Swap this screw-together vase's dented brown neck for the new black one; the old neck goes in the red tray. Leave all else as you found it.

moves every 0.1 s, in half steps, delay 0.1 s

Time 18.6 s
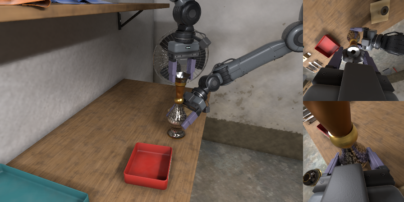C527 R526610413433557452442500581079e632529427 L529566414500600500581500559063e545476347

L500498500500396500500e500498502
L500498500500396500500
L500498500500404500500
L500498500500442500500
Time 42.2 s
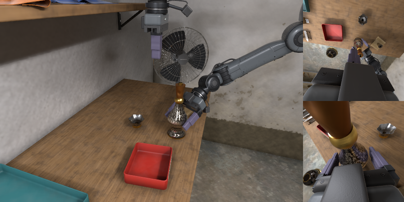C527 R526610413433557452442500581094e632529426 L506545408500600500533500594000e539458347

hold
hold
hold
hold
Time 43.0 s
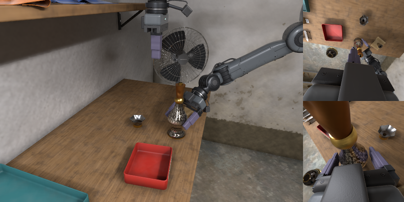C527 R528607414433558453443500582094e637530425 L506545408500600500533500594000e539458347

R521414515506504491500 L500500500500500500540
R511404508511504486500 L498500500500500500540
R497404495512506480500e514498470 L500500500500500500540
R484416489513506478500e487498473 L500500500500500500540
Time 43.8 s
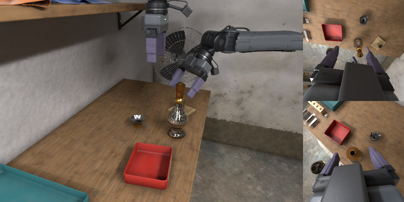C527 R527575414447579468449500586094e640530417 L506545408500600500533500594088e539458347

L500500500
hold
hold
hold
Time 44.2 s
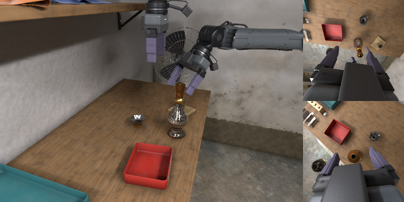C527 R527574413449580469449500586094e639530416 L506545408500600500533500594088e539458347

R500500498 L500500498
R501500494 L501500496 B501498500
R504500493 L502500492 B502497500
R504500493 L504500493 B503496500
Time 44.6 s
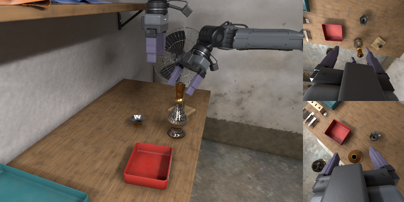C527 R527574413449580470449500586094e640530417 L506545408500600500533499594088e538458346

R504500489 L506500489 B504495500
R507500487 L507500487 B504494501
R507500485 L507500485 B505493501
R508502481 L508500481 B506492500
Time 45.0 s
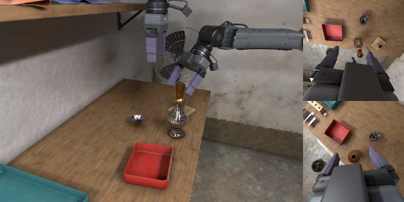C527 R527574413449580469449500586094e640530419 L506545408500600500533500594088e535458344

R506500481 L506500481 B506491500
R508500479 L508500479 B506490501
R511500476 L511500478 B507489501
R511500476 L509500475 B508488500
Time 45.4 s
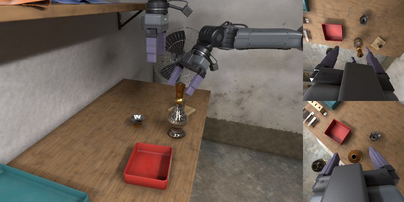C527 R527574413449580469449500586094e642529424 L506545408500600500533500595088e530459342

R509500475 L509500475 B508488500
R512500474 L512500474500502500500 B508488501
R512500472 L512500472 B509487501
R512500472 L512500472 B509487501
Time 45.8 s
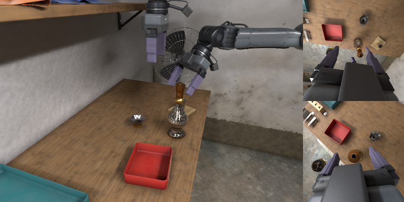C527 R527574413449580469448500586094e643529430 L506545408500600500533500594088e526460341

R512500472 L512500472 B509487501
R513500468 L512500470 B509486501
R510498471500502500500 L512500472 B509486500
R512500474 L512500474 B509487500
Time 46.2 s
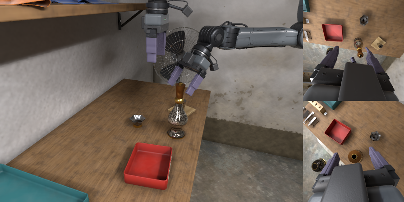C527 R527574413449580469449500586094e644529438 L506545409500600501533500594088e522461340

R513502470 L513500470 B509487501
R513500470 L513500470 B509487501
R512498474 L512500474 B509487501
R512500474 L509500475 B508488500
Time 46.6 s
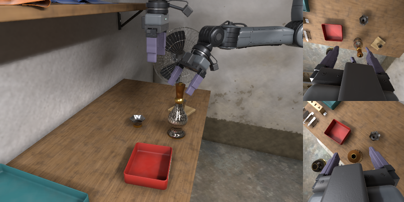C527 R527574413449580469449500586094e643529445 L506545409500600501533499594088e519462339

R509500475 L509500475 B508489500
R509500477 L509500475 B508489501
R509500479 L509500477 B507490501
R509500479 L508500481e500496480 B506491501
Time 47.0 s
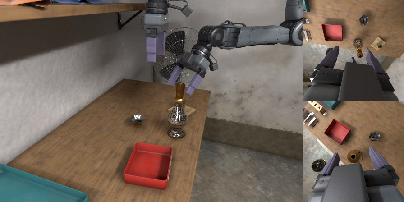C527 R527574413449580469449500586094e642529452 L506545409500600500533500595088e517462339

R509502479 L510502482e499494484 B505491500
R505500485 L506500483 B505492500
R507500487 L507500487 B505493500
R505500487 L503498488 B504495500
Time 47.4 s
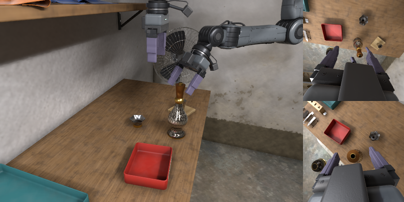C527 R527574413449580469449500586094e641529457 L506545409500600500533500595088e516462339

R504500491 L504500491500502500500 B503496500
R503500495 L504500493 B502497501
R503500497
L500500498 B500499500
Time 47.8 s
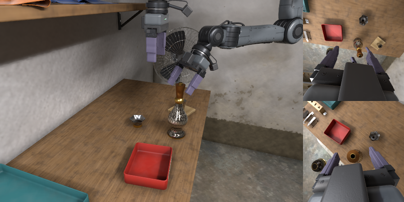C527 R527574413449580469448500586094e641529459 L506545409500600501533499594088e515462339

hold
hold
hold
hold
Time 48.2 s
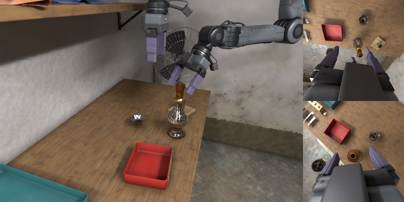C527 R527574413449580469448500586094e641529459 L506545409500600500533500594088e515462339

hold
R500498500e500508500 L500498500e498500500
Re500514498 Le498500500
Re500520498 Le496500499
Re500524498 Le496500499
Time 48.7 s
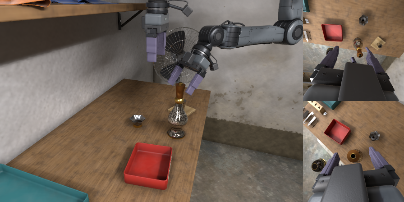C527 R527574413449580469448500586094e641531459 L506545409500600500533500594088e515462339

Re498530498 Le496500499
Re498534498 Le496500499
Re497538497 L500498500e496502499
Re497540495 Le496502499
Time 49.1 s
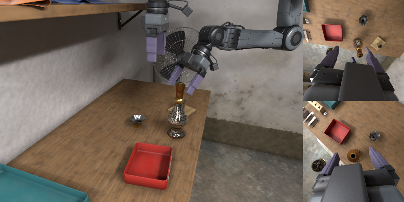C527 R527574413449580469448500586094e641539458 L506545409500600501533500594088e514462338

Re495540495 Le498502500
Re495540495 Le498502500
Re493540494 Le500502500
Re493540494 L500500500e500502500
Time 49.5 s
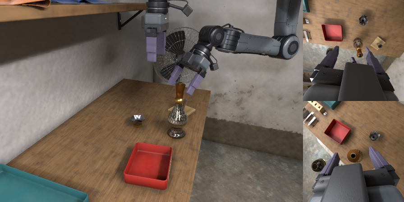C527 R527574413449580469448500586094e640548457 L506545409500600501533500594088e514463338

Re491540494 Le502502500
Re491540494 Le502504498
Re491536494 Le502506498
Re493528494 Le502504500
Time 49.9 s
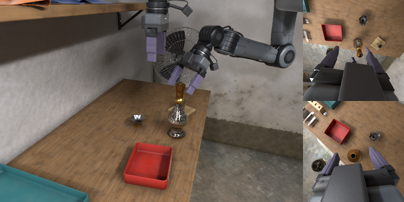C527 R527574413449580469449500586094e638556456 L506545409500600501533499594088e514463338

R500502500e493522496 L500502500e502502500
Re494518499 Le502502500
hold
hold
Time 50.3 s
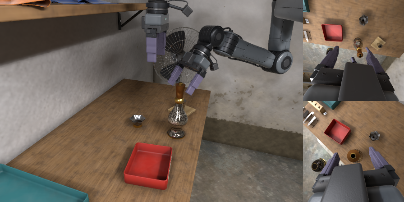C527 R527574414449580469448500586094e637560455 L506545409500600500533500594088e515464338

hold
hold
L497522503500504500500e500500508
L490546508500510500500e499506516
